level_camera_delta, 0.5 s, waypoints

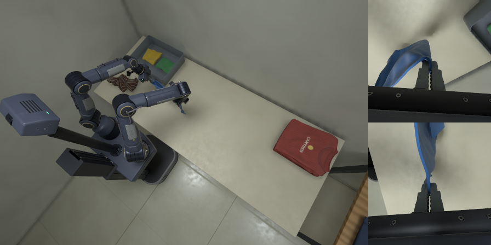R -153 1025 483, -19 97 16, 66 0 75, 3. L -359 1026 659, 33 94 -1, -1 1 100, 3. Base. Camera 1341, -12 94 31, 99 13 0

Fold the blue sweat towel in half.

R500502504500507500501 L510502514495464491501 B500500500
